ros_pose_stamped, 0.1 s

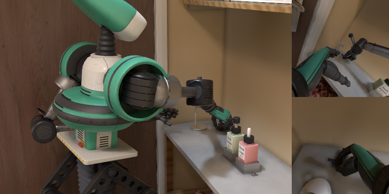R 646 90 18, 21 27 -94, 80 -61 0, 19, tips 15 28 124, 24 62 125, 7 63 125, -10 40 61, -21 39 55. L 394 127 107, 66 -69 -30, -75 -65 -14, 96, tips 15 12 123, 21 -106 124, 4 -106 125, -13 -107 122, -28 -104 102. Base. Camera -474 -1121 652, 49 83 -28, 86 -51 -3
right_pose: {position: {x: 0.6463, y: 0.0903, z: 0.0184}, orientation: {x: -0.882, y: -0.438, z: -0.155, w: 0.076}}
right_gripper: {position: 0.0191}
right_thumb: {thumb_x: 0.0146, thumb_y: 0.0284, thumb_z: 0.1239}
right_index: {index_x: 0.0243, index_y: 0.0620, index_z: 0.1254}
right_middle: {middle_x: 0.0067, middle_y: 0.0630, middle_z: 0.1247}
right_ring: {ring_x: -0.0096, ring_y: 0.0402, ring_z: 0.0609}
right_little: {little_x: -0.0206, little_y: 0.0394, little_z: 0.0553}
left_pose: {position: {x: 0.3940, y: 0.1271, z: 0.1065}, orientation: {x: 0.715, y: -0.372, z: 0.560, w: 0.193}}
left_gripper: {position: 0.0960}
left_thumb: {thumb_x: 0.0150, thumb_y: 0.0120, thumb_z: 0.1231}
left_index: {index_x: 0.0211, index_y: -0.1057, index_z: 0.1242}
left_middle: {middle_x: 0.0040, middle_y: -0.1062, middle_z: 0.1253}
left_ring: {ring_x: -0.0125, ring_y: -0.1069, ring_z: 0.1215}
left_little: {little_x: -0.0281, little_y: -0.1044, little_z: 0.1022}
base: {forward: 0.0000, left: 0.0000, turn_left: 0.000}

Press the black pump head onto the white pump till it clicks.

right_pose: {position: {x: 0.6464, y: 0.0904, z: 0.0200}, orientation: {x: -0.882, y: -0.438, z: -0.155, w: 0.076}}
right_gripper: {position: 0.0040}
right_thumb: {thumb_x: 0.0166, thumb_y: 0.0395, thumb_z: 0.1209}
right_index: {index_x: 0.0232, index_y: 0.0551, index_z: 0.1235}
right_middle: {middle_x: 0.0064, middle_y: 0.0588, middle_z: 0.1232}
right_ring: {ring_x: -0.0096, ring_y: 0.0402, ring_z: 0.0579}
right_little: {little_x: -0.0206, little_y: 0.0394, little_z: 0.0533}
left_index: {index_x: 0.0211, index_y: -0.1056, index_z: 0.1242}
base: {forward: -0.0001, left: 0.0000, turn_left: 0.000}
